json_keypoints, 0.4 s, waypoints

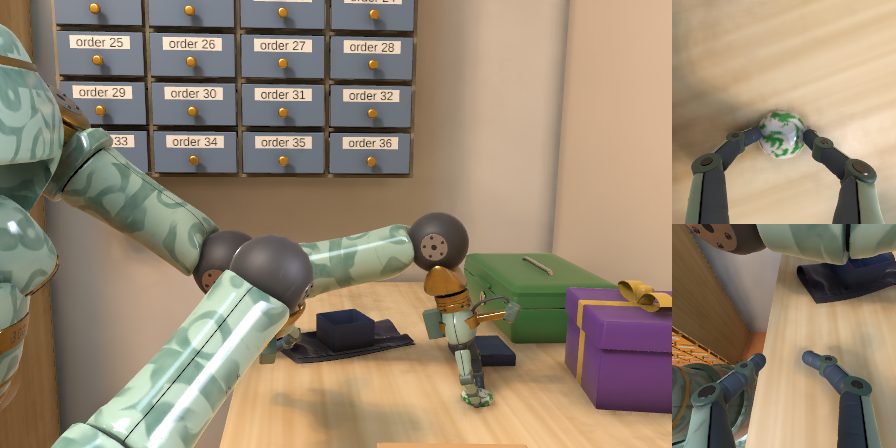R 305 56 72, -11 77 -63, 99 14 0, 26, tips 0 -18 96, 0 18 97. L 543 70 11, 27 -12 -96, -39 -92 0, 28, tips 0 19 96, 0 -21 96. Camera 346 -538 299, 6 99 -16, 100 -6 1
{"right": {"points": [317.9, -35.7, 147.6, 282.7, 53.1, 71.6, 327.8, 59.5, 71.8], "thumb": [0.0, -18.4, 96.1], "index": [0.0, 18.1, 96.8]}, "left": {"points": [510.9, 83.9, 125.3, 533.7, 47.8, 10.5, 552.6, 92.2, 10.5], "thumb": [0.0, 18.5, 96.1], "index": [0.0, -20.6, 96.4]}}

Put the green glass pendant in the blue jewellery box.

{"right": {"points": [317.9, -35.5, 147.7, 282.6, 53.3, 71.6, 327.8, 59.7, 71.7], "thumb": [0.0, -18.9, 96.0], "index": [0.0, 17.7, 96.8]}, "left": {"points": [503.7, 91.6, 152.0, 531.1, 62.0, 37.7, 544.5, 93.4, 37.9], "thumb": [0.0, 13.4, 95.1], "index": [0.0, -12.6, 95.3]}}
